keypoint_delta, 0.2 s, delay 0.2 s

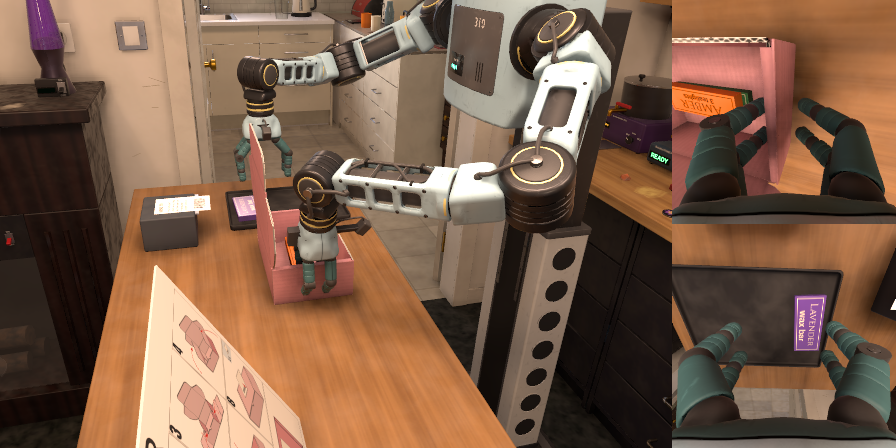R -160 459 1174, 1 100 0, -96 1 -27, 87, tips 18 -52 131, 19 51 131, -19 51 131, -19 -52 131. L -34 523 817, -7 96 25, 24 26 -93, 28, tips 18 22 131, 19 -22 131, -19 -22 131, -19 21 131. Base. Camera 570, 1 45 89, 100 -1 0

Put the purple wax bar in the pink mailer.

R456543505501501505494500498t500500500i500500500m500499500r500500500 L499501499502501496500498504t500500500i500500499m500500500r500500500 B500500500
